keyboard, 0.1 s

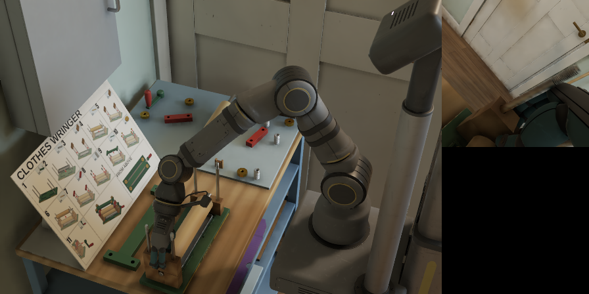R -140 1156 956, -3 100 0, -35 -1 -94, 18, tips 13 22 105, 18 53 105, 4 53 105. Base. Camera 1249, -1 65 76, 100 1 0

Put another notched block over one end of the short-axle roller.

> r5 w1 z2 index 0 1 0 middle 0 1 0
